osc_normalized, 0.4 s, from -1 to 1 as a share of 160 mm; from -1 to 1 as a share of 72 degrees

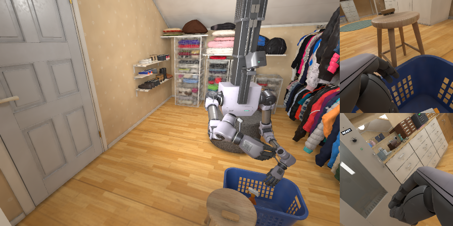R 705 -75 942, -12 94 -31, 99 12 0, 0, tips 12 41 124, 21 50 125, 5 51 126, -11 51 122, -29 52 109. L 324 191 393, -25 -37 -89, -82 58 -1, 79, tips 15 0 124, 25 -94 126, 5 -93 126, -15 -94 122, -37 -90 109. Base. Camera 1335 -499 1394, -92 -4 -40, -4 100 -2

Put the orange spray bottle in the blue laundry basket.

[0.000, 0.000, 0.000, 0.000, 0.000, 0.000, 1.00, 0.000, 0.000, 0.000, 0.000, 0.000, 0.000, 0.000, 0.000, 0.000, 0.000, 0.000, 0.000, 0.000, 0.000, 0.000, -0.001, 0.001, 0.021, 0.000, 0.000, 0.000, -0.86, 0.000, 0.016, 0.000, 0.007, -0.014, 0.000, 0.000, -0.020, 0.000, -0.007, -0.014, 0.000, 0.000, -0.017, -0.006, 0.000, 0.000, 0.000]
